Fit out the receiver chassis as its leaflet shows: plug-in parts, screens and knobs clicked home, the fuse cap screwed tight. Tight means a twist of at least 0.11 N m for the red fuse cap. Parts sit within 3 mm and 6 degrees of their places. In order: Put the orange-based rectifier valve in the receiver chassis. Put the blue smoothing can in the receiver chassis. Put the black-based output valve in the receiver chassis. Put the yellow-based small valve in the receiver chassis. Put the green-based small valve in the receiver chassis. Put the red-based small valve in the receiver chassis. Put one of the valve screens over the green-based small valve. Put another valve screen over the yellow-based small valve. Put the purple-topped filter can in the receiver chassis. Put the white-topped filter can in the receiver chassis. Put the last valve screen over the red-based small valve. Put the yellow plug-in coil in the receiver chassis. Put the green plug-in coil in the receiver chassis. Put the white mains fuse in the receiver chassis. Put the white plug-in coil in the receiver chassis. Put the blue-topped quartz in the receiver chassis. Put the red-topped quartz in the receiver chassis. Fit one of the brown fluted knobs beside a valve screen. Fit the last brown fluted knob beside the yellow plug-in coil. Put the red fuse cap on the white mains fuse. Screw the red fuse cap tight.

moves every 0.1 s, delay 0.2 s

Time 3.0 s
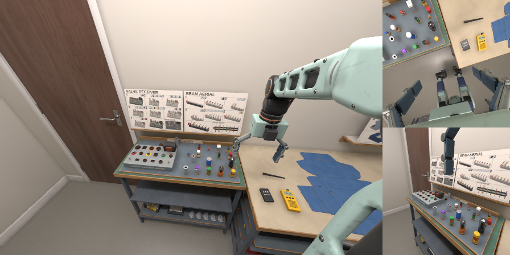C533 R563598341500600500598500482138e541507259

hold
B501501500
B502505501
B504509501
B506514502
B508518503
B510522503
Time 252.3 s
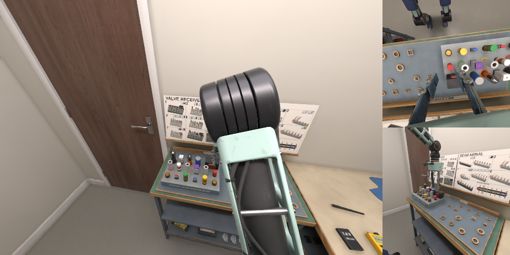C533 R540629367500600500400500504065e517520292

R509499495
R504503498500500499500
hold
hold
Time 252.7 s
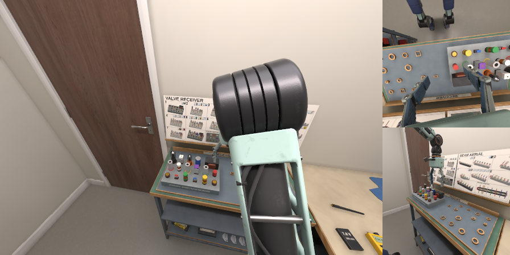C533 R545626365500600500400500504100e519518290

hold
hold
hold
hold
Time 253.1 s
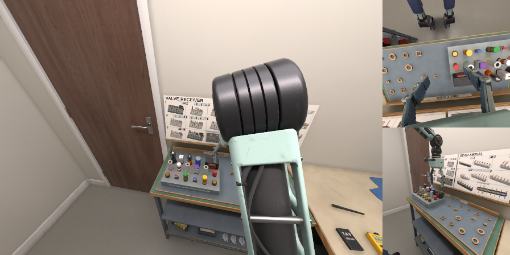C533 R545626365500600500400500504100e519518290

hold
hold
hold
hold
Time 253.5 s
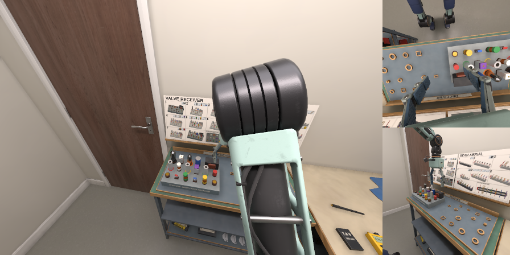C533 R545626365500600500400500504100e519518290

done
